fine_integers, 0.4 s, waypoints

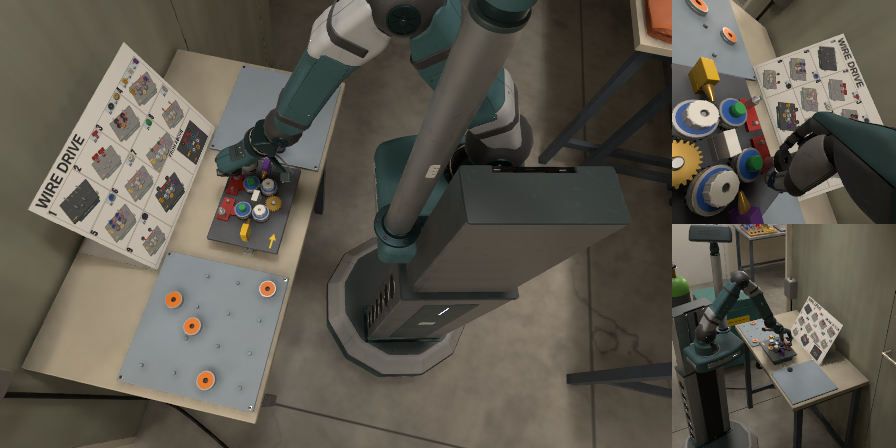R 141 509 957, 28 6 -96, -20 98 0, 20, tips 16 25 124, 16 76 126, 7 44 74. Base. Camera -367 331 1827, 39 -5 -92, -2 -100 5
14130,50878,95690,-2822,28424,404,2008,1609,2480,12405,1599,7579,12613,657,4396,7398,0,0,0

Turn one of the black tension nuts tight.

15550,53393,95667,-2632,28428,374,1939,1503,2302,12420,1485,6874,12461,655,4395,7406,26,0,-15
